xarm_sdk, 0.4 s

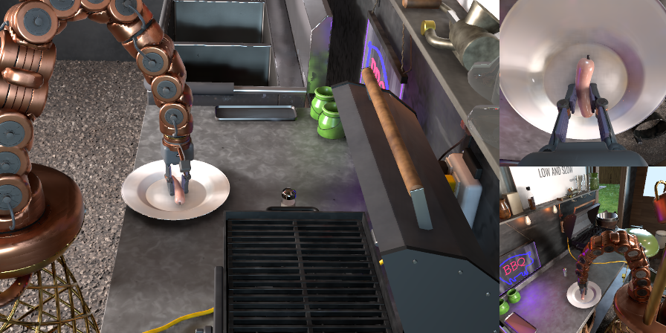R 413 172 27, 0 0 -100, -96 -29 0, 22. Camera 513 -1240 995, 5 84 -54, 100 -3 3
arm.set_servo_cartesian([413.4, 172.3, 26.6, 179.9, 0.1, -73.0])
arm.set_gripper_position(191)

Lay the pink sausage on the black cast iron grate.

arm.set_servo_cartesian([413.4, 172.6, 31.6, 180.1, 0.1, -73.0])
arm.set_gripper_position(174)
